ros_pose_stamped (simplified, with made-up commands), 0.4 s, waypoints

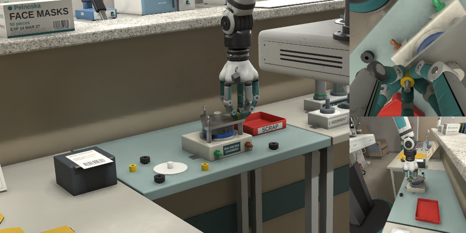R 521 -36 109, 0 0 -100, 99 -15 0, 16, tips 0 -17 147, 16 -5 147, 9 13 147, -10 13 147, -16 -5 147. Base. Camera -678 972 532, 81 -53 -26, -56 -82 -6
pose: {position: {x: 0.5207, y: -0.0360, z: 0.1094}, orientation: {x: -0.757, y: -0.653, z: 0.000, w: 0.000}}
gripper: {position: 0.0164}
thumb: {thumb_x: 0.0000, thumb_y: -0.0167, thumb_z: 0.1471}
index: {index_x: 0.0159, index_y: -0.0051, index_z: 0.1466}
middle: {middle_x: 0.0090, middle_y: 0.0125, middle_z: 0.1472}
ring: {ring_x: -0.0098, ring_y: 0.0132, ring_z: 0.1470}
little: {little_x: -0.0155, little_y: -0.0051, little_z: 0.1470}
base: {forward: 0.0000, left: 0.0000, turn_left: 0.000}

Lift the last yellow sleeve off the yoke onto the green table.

pose: {position: {x: 0.5213, y: -0.0363, z: 0.1145}, orientation: {x: -0.757, y: -0.653, z: 0.000, w: 0.000}}
gripper: {position: 0.0000}
thumb: {thumb_x: 0.0000, thumb_y: -0.0104, thumb_z: 0.1435}
index: {index_x: 0.0080, index_y: -0.0024, index_z: 0.1428}
middle: {middle_x: 0.0034, middle_y: 0.0044, middle_z: 0.1422}
ring: {ring_x: -0.0041, ring_y: 0.0049, ring_z: 0.1419}
little: {little_x: -0.0066, little_y: -0.0023, little_z: 0.1421}
